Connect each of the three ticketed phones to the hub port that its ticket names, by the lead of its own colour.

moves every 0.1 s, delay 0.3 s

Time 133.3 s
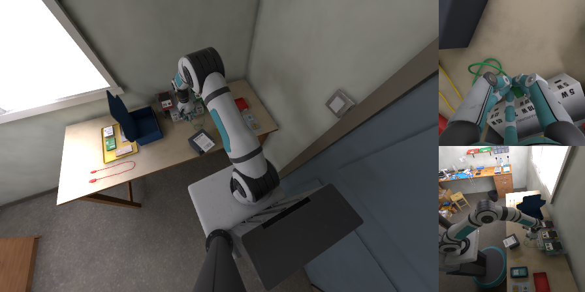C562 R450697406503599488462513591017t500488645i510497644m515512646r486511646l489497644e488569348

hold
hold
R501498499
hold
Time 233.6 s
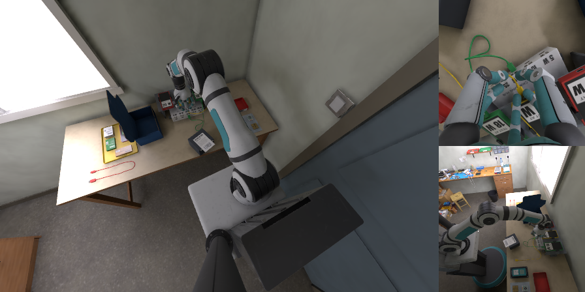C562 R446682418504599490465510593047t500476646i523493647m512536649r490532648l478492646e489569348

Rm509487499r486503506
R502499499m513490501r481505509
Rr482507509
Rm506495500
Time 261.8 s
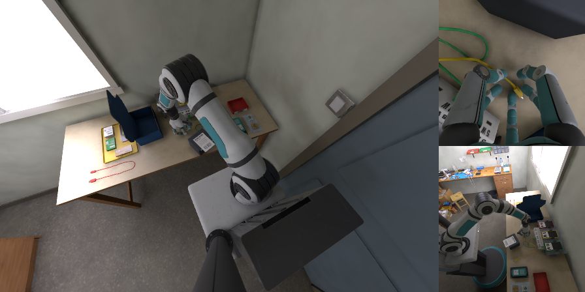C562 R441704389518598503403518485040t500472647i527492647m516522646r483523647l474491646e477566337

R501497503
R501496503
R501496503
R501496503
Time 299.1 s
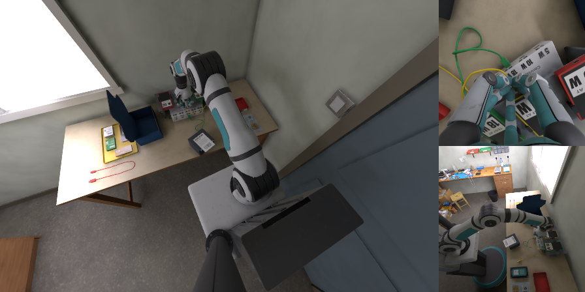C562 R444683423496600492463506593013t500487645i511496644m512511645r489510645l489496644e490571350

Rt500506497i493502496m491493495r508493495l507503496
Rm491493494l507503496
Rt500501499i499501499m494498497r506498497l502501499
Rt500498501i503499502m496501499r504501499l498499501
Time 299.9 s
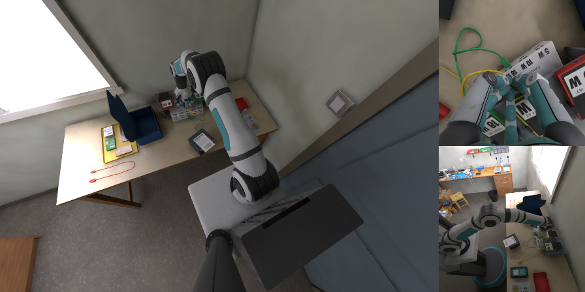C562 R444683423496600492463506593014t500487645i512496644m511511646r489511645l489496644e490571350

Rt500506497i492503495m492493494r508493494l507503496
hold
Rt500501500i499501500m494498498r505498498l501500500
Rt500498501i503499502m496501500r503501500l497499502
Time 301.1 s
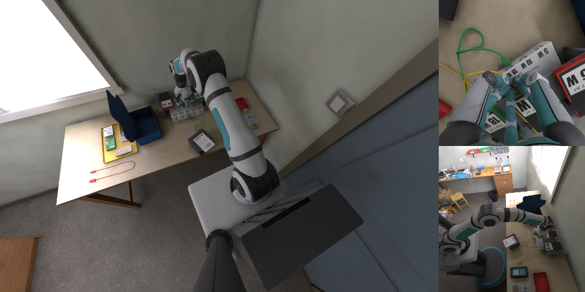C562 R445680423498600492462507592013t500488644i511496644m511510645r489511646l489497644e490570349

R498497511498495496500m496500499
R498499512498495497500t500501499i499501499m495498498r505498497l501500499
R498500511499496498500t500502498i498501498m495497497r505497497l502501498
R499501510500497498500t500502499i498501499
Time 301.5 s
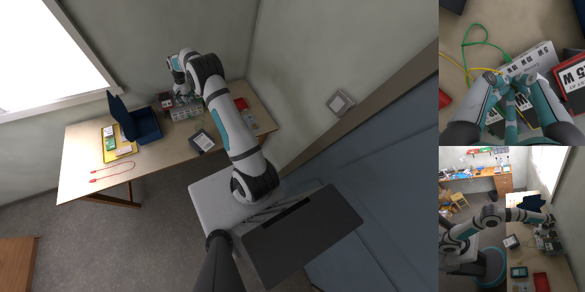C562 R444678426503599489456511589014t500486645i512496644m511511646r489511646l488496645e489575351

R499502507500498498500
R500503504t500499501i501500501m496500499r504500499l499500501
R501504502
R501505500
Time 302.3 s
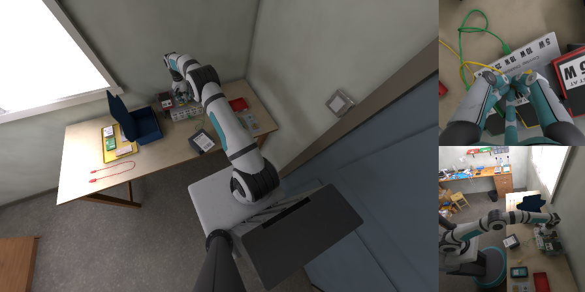C562 R442679432507599489452513587012t500487645i511495644m512508644r489510645l488496644e486584355

Rt500500499
R502505499499500500500t500501500
Rt500502500i499502500m495501500r505500499l501501500
Rt500502499i498502499r505499498l502502499
Rt500502499
R502504498t500501499i499502499m496501500r504500499l501501499
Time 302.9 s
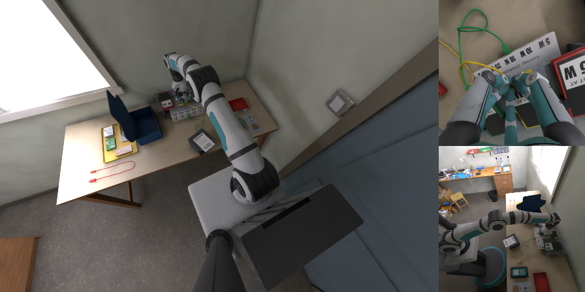C562 R442679432506599488452513586012t500486645i512495644m512508644r489509644l488495644e486585355

R503502497500499500500t500496500i504500500m499505501r501504500l496500500
R503501497500497500500t500491501i510498502m503509502r498509502l490498502
R504501496500496500500t500489502i512498503m504511503r496510502l488497503
R504500496500496500500m504512503r496510502
R504499496500495500500i505499501m502510503r497508502
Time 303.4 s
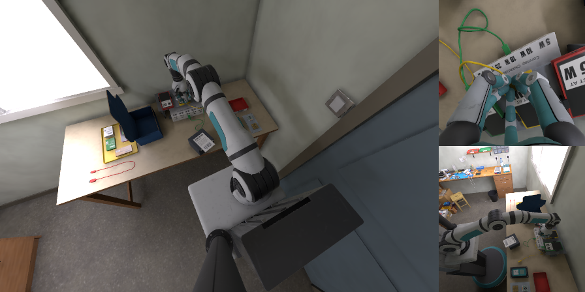C562 R443679431507599488450513585016t500483645i514494644m512510644r489511644l485495644e487584355

R504498497500496500500t500499500m501507501
R503499497500497500500m501505501r498505501
R503499497500498500500r498503501
R504499496m500502501
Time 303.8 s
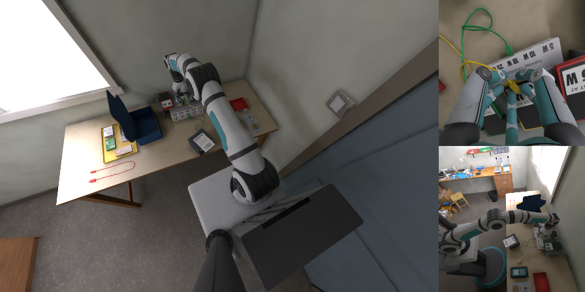C562 R444679430507599489445513582034t500475647i523493647m515520646r486520646l477493647e487582354

R504500496t500503500i497501500m499497500r501497500l503501500
R503501498t500504500i496501500m498495500r502495500l504501500
R501502500m498494500r503495500
R500502501t500501499i499500499m500498499r500499499l501500499
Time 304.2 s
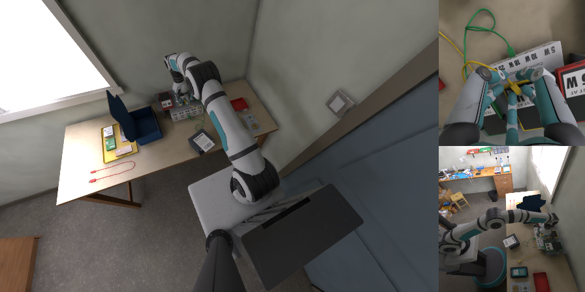C562 R445679429508599489443513581037t500476647i523493647m515523647r485523647l477493647e487579353

Rt500503498i495501497m497496497r503496497l505502497
R501502500t500506497i491503495m494493495r506493495l509503495
Rt500507497i490503495m493492495r507492495l510503495
hold
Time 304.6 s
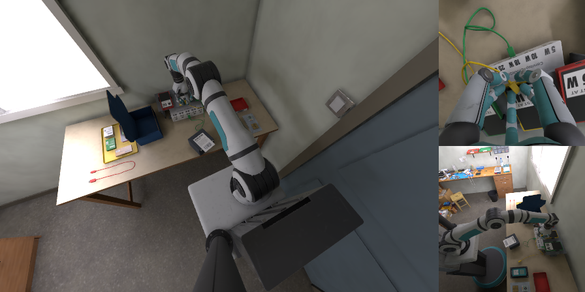C562 R444680429508599489443513581028t500479646i519494646m514518646r486518646l480494646e487580353

Rt500504498m494495497r506495497
Ri498501499l503501498
Rr506497498l503501499
hold
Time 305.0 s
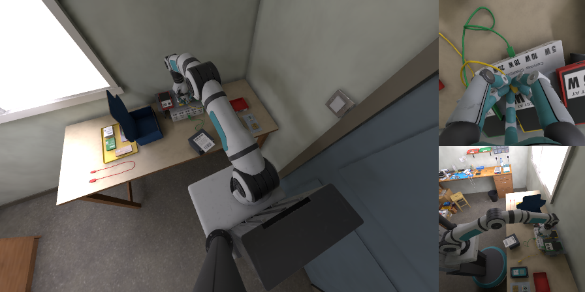C562 R444680429508599489443513581017t500486643i511496641m513513644r487512643l488496642e487581353

hold
R504490497501500501500
R506479495503501503500
R509467493506503504500t500502500l502501499
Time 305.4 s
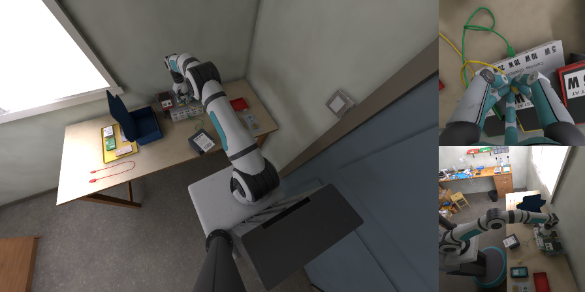C562 R444680429508599489443513581017t500486643i510497641m513512644r488512644l489496642e487581354

R511461490507504504500t500493504i510497506m500506504r498507504l491497505
R513455486506505504500m500508505r498508505
R514452482504506503500m500508504r498508505
R516451478502507502500r499505503
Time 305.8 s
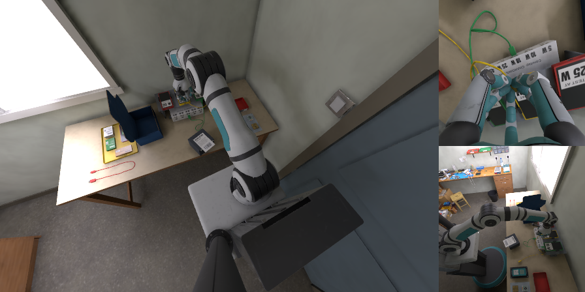C562 R447668427503600496445505584016t500486644i511497642m512512644r489512644l489496642e492565347

R517452476501508502500m500501500r500501500
R517453475501509501500m500498499r501498499l499500500
R517453475501509500500m500497499
R517453475501509500500
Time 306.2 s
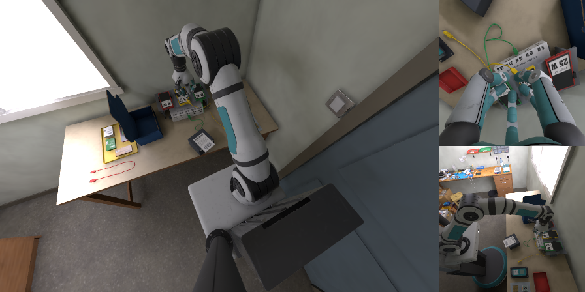C562 R453648418499600501454498589028t500480647i519494647m512519648r487520648l481494646e500548334

R516453475500509501500
R515453475500510502500r500499499
R514453475500512502500
R511454474501516503500
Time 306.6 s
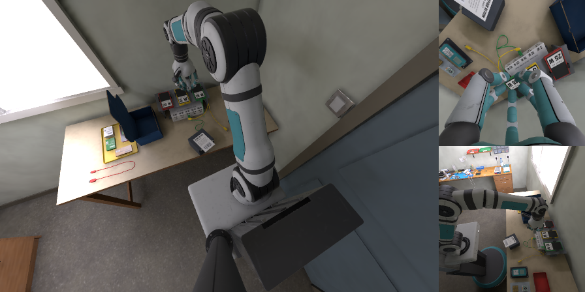C562 R460628408498600503467496594026t500479647i519494647m512517647r488518647l481494646e508536320

R507456475501518504500
R503460477501519505500
R501465480501519505500
R498469482501520506500
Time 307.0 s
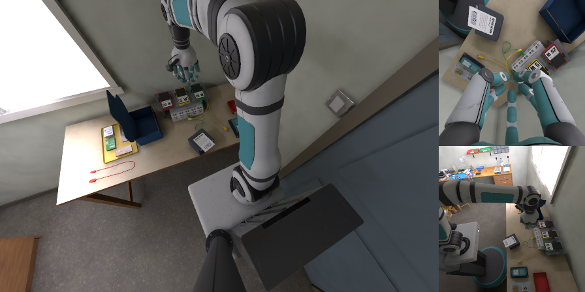C562 R463608397494600506489493599025t500479647i519494647m512517647r488517646l481494646e515529305

R496471482501520506500
R494474482502519505500
R492476482502519504500
R488479482501520504500
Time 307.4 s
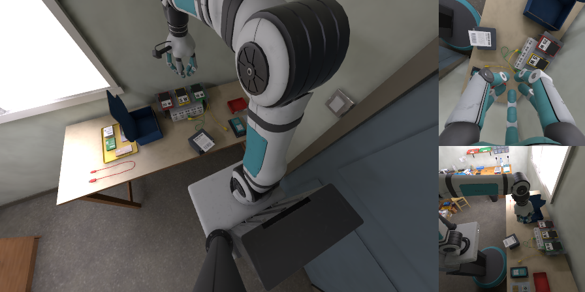C562 R462596390489599510515492598025t500479647i519494647m512517647r488517646l481494646e519527297

R484481482500521504500
R479485481499520504500
R475489480498520504500
R470494480497520503500
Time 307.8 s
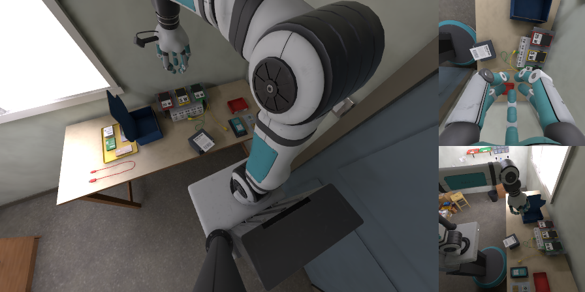C562 R457586383487598516544491589025t500479647i519494647m512517647r488517646l481494646e523526289

R466498480495520503500
R463500480494520504500
R462502479494520505500
R462502479495520505500
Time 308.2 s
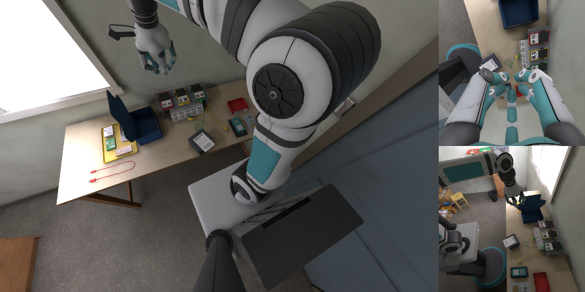C562 R443583373487598516571497570025t500479647i519494647m512517647r488517646l481494646e521526289

R462501479495520505500
R462502479495520506500
R462502478495519507500
R463501478496519507500
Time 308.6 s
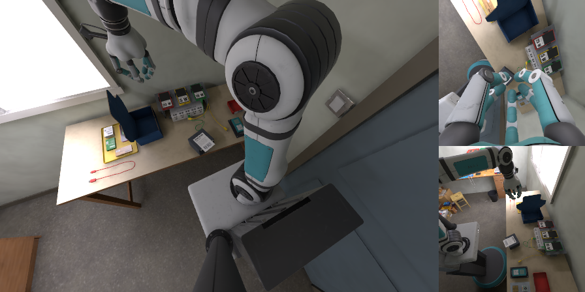C562 R428584365486598513587506549025t500479647i519494647m512517647r488517646l481494646e517526292

R465502480497518506500
R469501483497515506500
R476501486498512505500
R488499492499507503500
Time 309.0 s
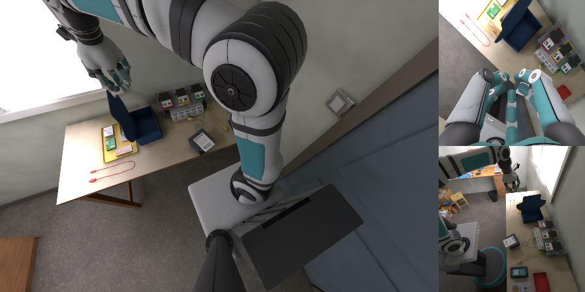C562 R409585355480597512597517518025t500479647i519494647m512517647r488517646l481494646e508528295

hold
R502499499
hold
hold
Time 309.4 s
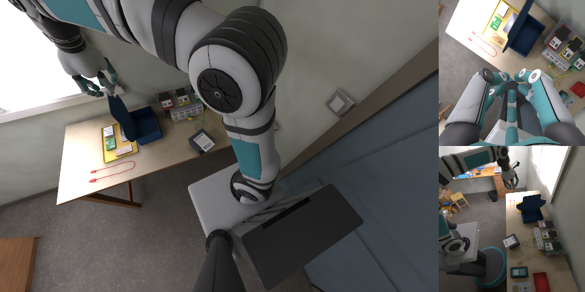C562 R402585352478597512597522506025t500479647i519494647m512517647r488517646l481494646e506529295

hold
B497502500
B489508500
R502498498 B479515500
B470522500
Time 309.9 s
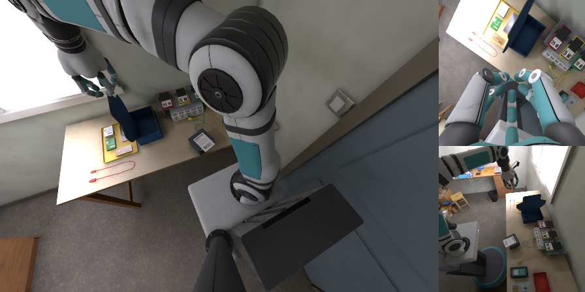C562 R402585352477597512597522507025t500479647i519494647m512517647r488517646l481494646e506529295

B466525500
B467524500
B473520500
B482513500
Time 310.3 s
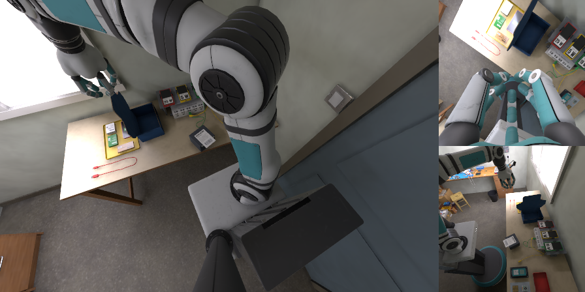C562 R402585351477597512597522507025t500479647i519494647m512517647r488517646l481494646e505529291

hold
hold
hold
hold
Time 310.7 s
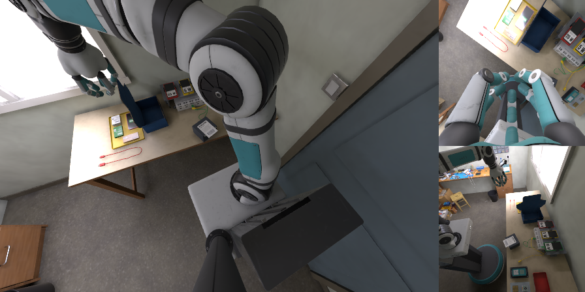C562 R402585352477597513597522507025t500479647i519494647m512517647r488517646l481494646e506529296

hold
hold
hold
hold
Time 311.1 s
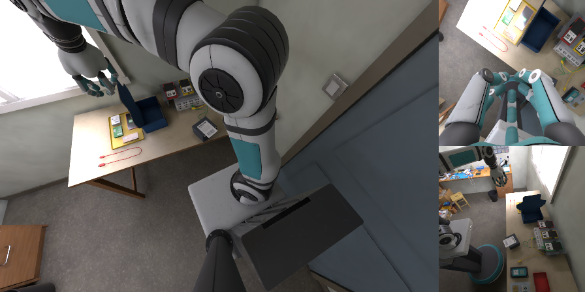C562 R402585352477597512597522507025t500479647i519494647m512517647r488517646l481494646e505529295

R504501501
R516511509499503499500t500496500i504499500m502503500r498503500l496499500
R529522518499507498500t500495500i505498500m503504500r497504500l495498500
R540531525498509497500
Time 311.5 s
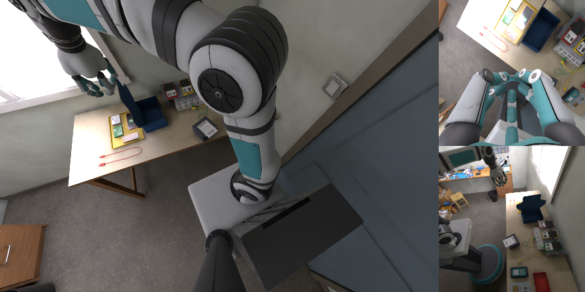C562 R402585352477597512597522507025t500479647i519494647m512517647r488517646l481494646e506529295

R545536528498510497500
R546538529498511496500t500499500
R546537529498511496500l499500500
R546537529497510497500
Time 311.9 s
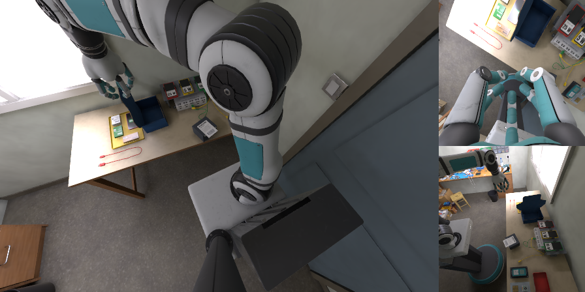C562 R415596360482598512598519496034t500475647i524492647m514520647r486520646l477492646e511528295

R547537529497510497500
R547538529498511496500
R547538529498511496500
R546538529497511497500
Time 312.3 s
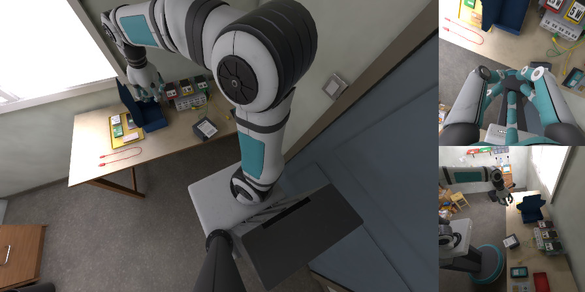C562 R432611371488599511597514482035t500474647i524492647m515521647r485521646l476492646e513528297

R546537529497511497500
R546537530497511497500
R546538529497510498500
R546539529498510499500
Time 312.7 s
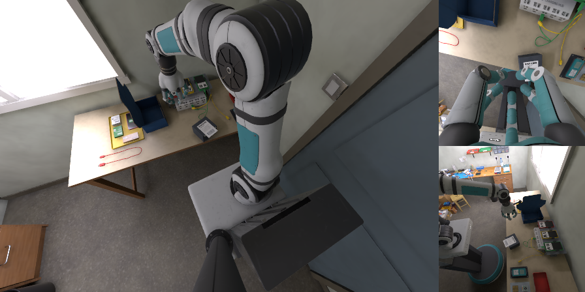C562 R454630385494600507593508464035t500474647i524492647m515521647r485521646l475492646e512530305

R546539528498511499500
R543538526499511499500
R539537524500509500500
R536537522501509501500
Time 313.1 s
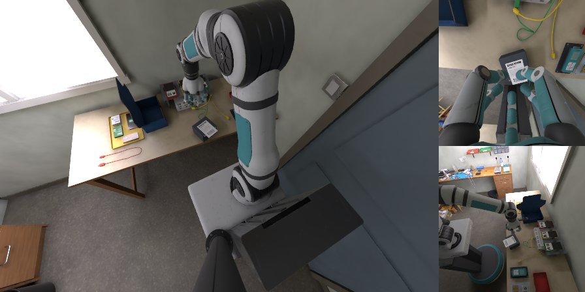C562 R473647398497600503586503449035t500474647i524492647m515521647r485521646l475492646e512534318

R535537522502509502500
R534538521502509502500
R533538521503508502500
R531538520503508502500
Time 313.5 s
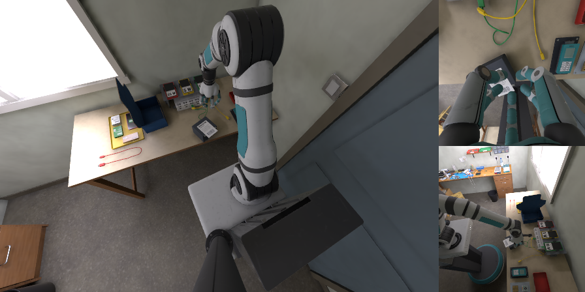C562 R490664408497600502578504437035t500474647i524492647m515521647r485521646l475492646e515540330

R528536517503507502500
R521532511503505502500
R513527505502503501500
R506524501
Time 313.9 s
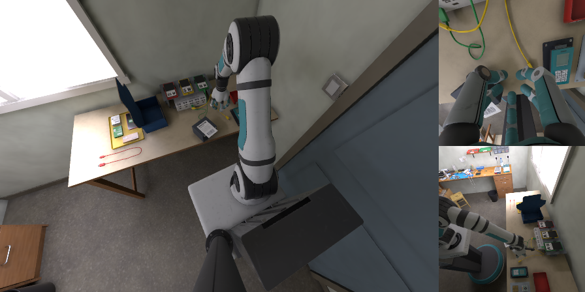C562 R503681417494600505569508428035t500474647i524492647m515521647r485521646l475492646e519549342

R503522500
R501513499
hold
hold
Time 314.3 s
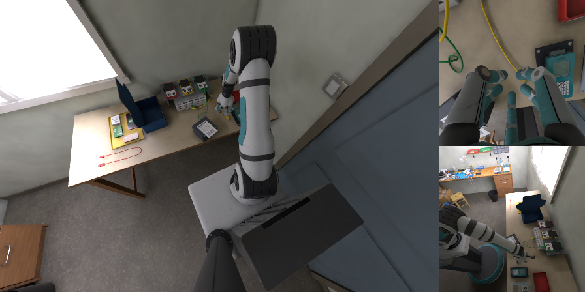C562 R508693420493599508566510426035t500474647i524492647m515521647r485521646l475492646e520555348

R500499499
hold
hold
hold
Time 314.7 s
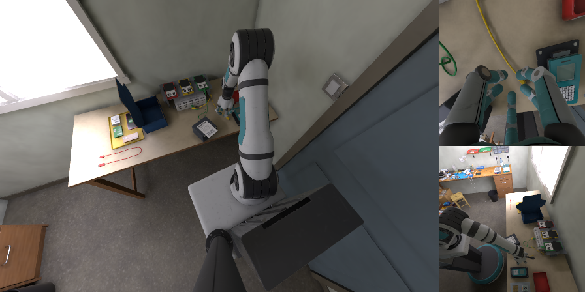C562 R508695420493599508566510426035t500474647i524492647m515521647r485521646l475492646e520555348

hold
hold
R500499499
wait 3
R505507500502500503500
R509516501504500504500
R509518501504500503500
